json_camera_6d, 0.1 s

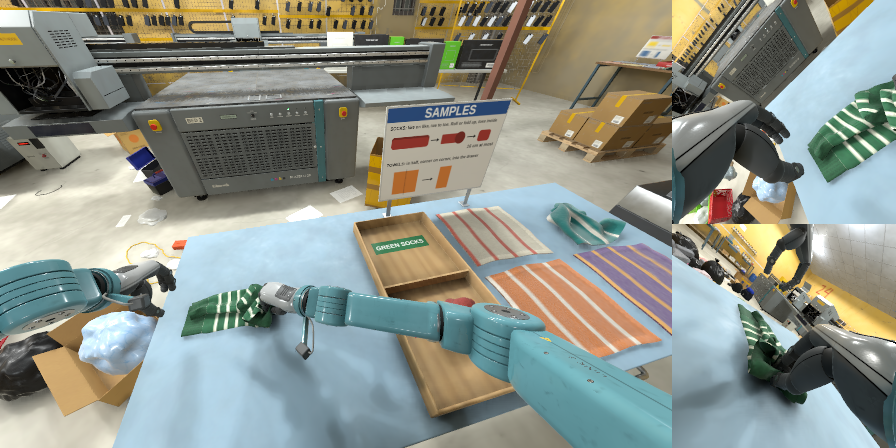R -168 214 574, -37 55 75, -81 -58 3, 2, tips 15 36 125, 21 52 126, 6 55 126. L -372 161 484, 0 74 67, 22 65 -72, 45, tips 15 -17 124, 21 -76 125, 4 -77 125. Base. Head 0 42. Camera 1383, 0 -74 -67
{"right": {"position": [-0.168, 0.214, 0.574], "rotation": [-0.453, 0.595, -0.664, -0.811, -0.585, 0.029], "gripper": 0.002, "thumb": [0.015, 0.036, 0.125], "index": [0.021, 0.052, 0.126], "middle": [0.006, 0.055, 0.126]}, "left": {"position": [-0.372, 0.161, 0.484], "rotation": [0.976, -0.148, 0.160, 0.218, 0.654, -0.724], "gripper": 0.045, "thumb": [0.015, -0.017, 0.124], "index": [0.021, -0.076, 0.125], "middle": [0.004, -0.077, 0.125]}, "base": [0.000, 0.000, 0.000], "head": [-0.001, 0.735]}

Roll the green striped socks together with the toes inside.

{"right": {"position": [-0.151, 0.210, 0.576], "rotation": [-0.437, 0.604, -0.667, -0.829, -0.558, 0.037], "gripper": 0.000, "thumb": [0.020, 0.075, 0.105], "index": [0.018, 0.025, 0.112], "middle": [0.005, 0.041, 0.118]}, "left": {"position": [-0.372, 0.161, 0.484], "rotation": [0.976, -0.148, 0.160, 0.218, 0.654, -0.724], "gripper": 0.045, "thumb": [0.015, -0.017, 0.124], "index": [0.021, -0.077, 0.126], "middle": [0.004, -0.077, 0.125]}, "base": [0.000, 0.000, 0.000], "head": [0.001, 0.733]}
